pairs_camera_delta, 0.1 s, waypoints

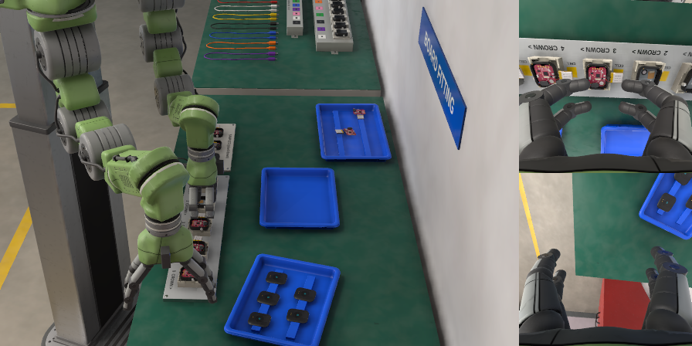R -159 213 1298, 0 83 56, 99 -7 10, 126, tips 18 -74 147, 18 74 147, -18 74 147, -18 -74 147. L -130 86 1720, 0 84 55, 2 -55 84, 40, tips 18 28 130, 18 -28 130, -18 -28 131, -18 28 131. Base. Camera 1883, 0 -83 -55

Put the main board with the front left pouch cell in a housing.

R: position x=+0 y=-1 z=+1 rotation rx=+0.0 ry=-0.3 rz=-0.4 index index_x=+0 index_y=+0 index_z=+0 middle middle_x=+0 middle_y=+0 middle_z=+0 ring ring_x=+0 ring_y=+0 ring_z=+0 | L: position x=+47 y=-32 z=+44 rotation rx=+0.7 ry=+0.8 rz=+0.4 grip=-1 thumb thumb_x=+0 thumb_y=+1 thumb_z=+0 index index_x=+0 index_y=+1 index_z=+0 middle middle_x=+0 middle_y=+0 middle_z=+0 ring ring_x=+0 ring_y=+0 ring_z=+0 | base forward=+0 left=+0 turn_left=+0.0
